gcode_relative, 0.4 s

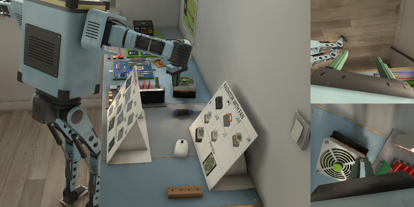R 408 -392 76, 0 0 -100, -97 23 0, 14. L 241 419 263, 0 1 -100, 91 41 1, 82. Base. Camera -1086 -1296 1021, 70 49 -53, 58 -81 2

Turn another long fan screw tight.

T1 G91 G1 X-0.1 Y0.2 Z-1.3 A0.2 B-0.5 C12.9 S13.9
